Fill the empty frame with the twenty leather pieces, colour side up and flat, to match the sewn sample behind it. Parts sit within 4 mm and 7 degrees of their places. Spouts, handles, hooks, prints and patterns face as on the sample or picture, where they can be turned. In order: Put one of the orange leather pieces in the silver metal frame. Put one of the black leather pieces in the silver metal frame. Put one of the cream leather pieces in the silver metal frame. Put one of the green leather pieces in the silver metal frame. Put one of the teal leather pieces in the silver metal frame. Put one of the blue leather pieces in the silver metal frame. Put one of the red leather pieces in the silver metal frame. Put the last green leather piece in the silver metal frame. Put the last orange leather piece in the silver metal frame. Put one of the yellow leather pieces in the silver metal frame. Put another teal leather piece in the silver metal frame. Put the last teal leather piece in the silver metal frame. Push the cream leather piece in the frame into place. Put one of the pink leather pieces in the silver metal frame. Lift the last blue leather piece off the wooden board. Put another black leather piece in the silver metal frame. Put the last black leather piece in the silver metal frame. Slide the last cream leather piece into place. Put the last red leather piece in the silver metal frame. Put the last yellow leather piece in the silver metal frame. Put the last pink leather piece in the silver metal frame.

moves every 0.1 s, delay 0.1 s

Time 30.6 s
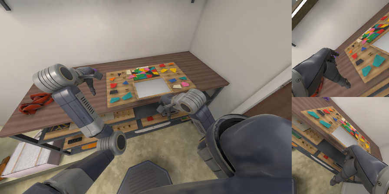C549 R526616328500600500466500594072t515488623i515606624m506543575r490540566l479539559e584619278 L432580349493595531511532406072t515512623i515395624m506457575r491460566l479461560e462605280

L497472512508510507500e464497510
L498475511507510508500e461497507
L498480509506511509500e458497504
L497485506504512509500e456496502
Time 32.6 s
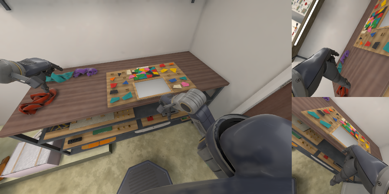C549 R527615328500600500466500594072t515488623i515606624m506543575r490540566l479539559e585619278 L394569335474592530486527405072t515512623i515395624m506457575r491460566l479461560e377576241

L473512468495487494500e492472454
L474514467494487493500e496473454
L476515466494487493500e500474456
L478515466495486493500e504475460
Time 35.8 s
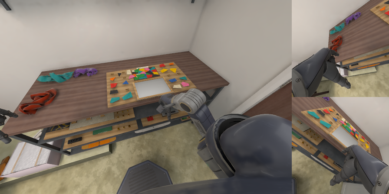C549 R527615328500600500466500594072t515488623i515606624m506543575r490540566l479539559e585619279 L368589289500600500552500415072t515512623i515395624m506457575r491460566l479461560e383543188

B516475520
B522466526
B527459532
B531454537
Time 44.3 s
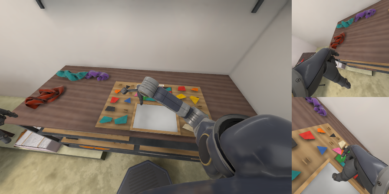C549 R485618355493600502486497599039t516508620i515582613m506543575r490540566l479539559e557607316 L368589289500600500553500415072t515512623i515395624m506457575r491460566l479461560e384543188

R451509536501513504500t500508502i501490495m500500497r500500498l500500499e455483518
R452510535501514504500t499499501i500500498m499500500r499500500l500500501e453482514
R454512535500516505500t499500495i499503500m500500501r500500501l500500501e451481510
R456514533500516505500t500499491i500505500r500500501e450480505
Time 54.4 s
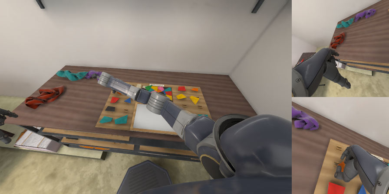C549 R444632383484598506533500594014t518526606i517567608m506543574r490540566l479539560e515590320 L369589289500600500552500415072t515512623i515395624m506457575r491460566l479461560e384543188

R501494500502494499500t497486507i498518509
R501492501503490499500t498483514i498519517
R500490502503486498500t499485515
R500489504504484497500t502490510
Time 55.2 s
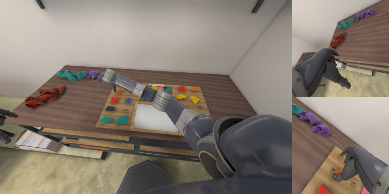C549 R443626388488599509495490599049t517504625i515591626m506543574r490540566l479539560e522590324 L369589289501600500552500415072t515512623i515395624m506457575r491460566l479461560e384543188

R498498511504483497500
R497500511504483497500
R497502511504483497500
R498503510503484497500
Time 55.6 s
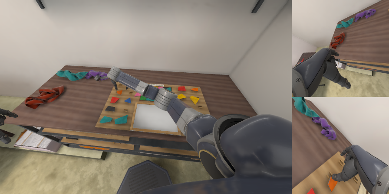C549 R441626393490599512468485594049t515503624i515591626m506543574r490540566l479539560e524589325 L369589289500600500552500415072t515512623i515395624m506457575r491460566l479461560e384543188

R499504507503486498500
R500504504502490499500
R501504501501493499500
hold
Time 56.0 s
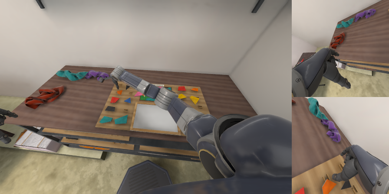C549 R440628396491599514450483585049t515503624i515591626m506543574r490540566l479539560e525588325 L369589289500600500552500415072t515512623i515395624m506457575r491460566l479461560e384543188

R501500499501499500500
hold
hold
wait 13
R502504499
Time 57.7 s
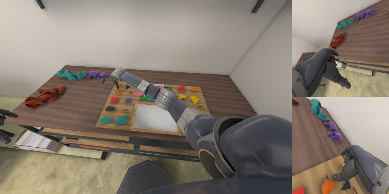C549 R440628396491599515449483584049t515503624i515591626m506543574r490540566l479539560e526589325 L369589289500600500552500415072t515512623i515395624m506457575r491460566l479461560e384543188

R502509499499500500500
R501511499
R501508499
R501504499
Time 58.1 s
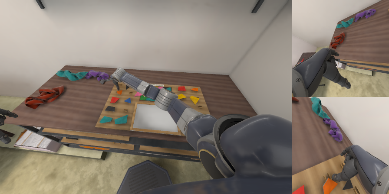C549 R440632396491599514449484584050t515503624i515591626m506543574r490540566l479539560e525590325 L369589289500600500552500415072t515512623i515395624m506457575r491460566l479461560e384543188

hold
R502502499t501500500
R503502498
R504502496t501499500
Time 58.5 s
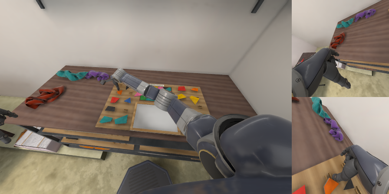C549 R440632396491599514449484584049t514503624i515591626m506543574r490540566l479539560e525590325 L369589289500600500552500415072t515512623i515395624m506457575r491460566l479461560e384543188

R506502493e508503501
R507502491t501497500
R507502492t501496500
R505502495
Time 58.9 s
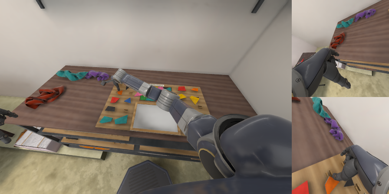C549 R441632394491599514449484584048t515505625i515591626m506543574r490540566l479539560e528591325 L369589289500600500552500415072t515512623i515395624m506457575r491460566l479461560e384543188

R503499498t500499500
R502495499
R502489500
R509478505t499501500
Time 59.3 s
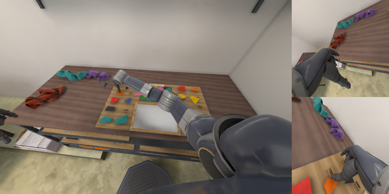C549 R442632392492599514449484584050t516502625i515591626m506543574r490540566l479539560e530592325 L369589289500600500552500415072t515512623i515395624m506457575r491460566l479461560e384543188

R515471508
R513480506
R506492502
hold
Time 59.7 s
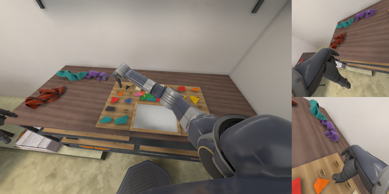C549 R447623395491599514449484584050t515503625i515591626m506543574r490540566l479539560e532589327 L369589289500600500552500415072t515512623i515395624m506457575r491460566l479461560e384543188

hold
hold
R501500499
hold
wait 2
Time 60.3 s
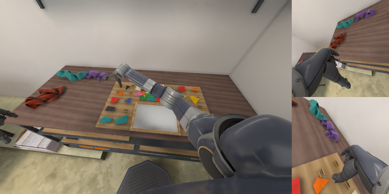C549 R447623395491599514449484584050t515503625i515591626m506543574r490540566l479539560e532589327 L369589289500600500552500415072t515512623i515395624m506457575r491460566l479461560e384543188

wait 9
R505497490i500499500
R508496478t501505496i500492489
R513498465t501510489i501489485e521515495
R516499454t501511483i501490484e525519492
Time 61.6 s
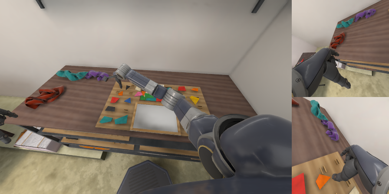C549 R448622391491599514449484584046t515505624i515587624m506543574r490540566l479539560e535592326 L369589289501600500552500415072t515512623i515395624m506457575r491460566l479461560e384543188

R519500446t500508486i500498492e524523488
R519501443t500503493i501498497e522524485
R518501447t499501500i500498499
R516501454t500506499i501492497m500500498r500500498l500500498
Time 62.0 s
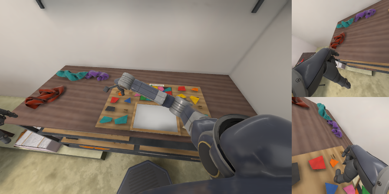C549 R455622369491599515449483584030t516516607i516578608m506543574r490540566l479539560e546602321 L369589289501600500552500415072t515512623i515395624m506457575r491460566l479461560e384543188

R512501465t500501499i500499500m500500501r499500500l501500500
R508501476m500500501l500500501
R505501488r500500501l500500501
hold
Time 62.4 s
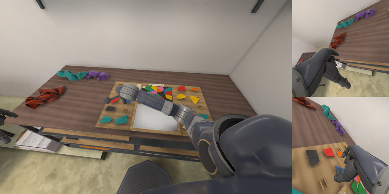C549 R460623353491599514449483584026t516518607i516575608m506543574r490540566l479539559e551608316 L369589289500600500552500415072t515512623i515395624m506457575r491460566l479461560e384543188

Ri500501500
R501499499
hold
hold
hold
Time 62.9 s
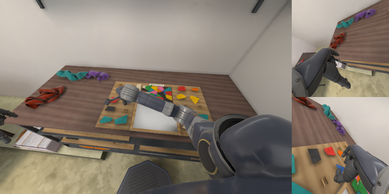C549 R461623352491599514449484584028t516518607i516577608m506543574r490540566l479539560e551609315 L369589289500600500552500415072t515512623i515395624m506457575r491460566l479461560e384543188

hold
hold
Le497509502
Le496514502
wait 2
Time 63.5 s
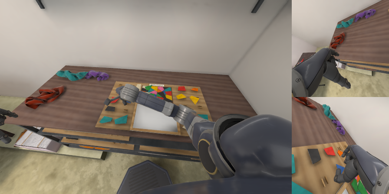C549 R461623352491599514449484584028t516518607i516577608m506543574r490540566l479539560e551609315 L369589289501600500552500415072t515512623i515395624m506457575r491460566l479461560e383547188

hold
B500500502
B500500512
B500500526
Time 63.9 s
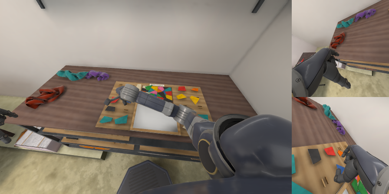C549 R461623352491599514449484584028t516518607i516577608m506543574r490540566l479539560e551609315 L369589289500600500552500415072t515512623i515395624m506457575r491460566l479461560e383547188

B500500541
B500500554
B500500563
B500500568
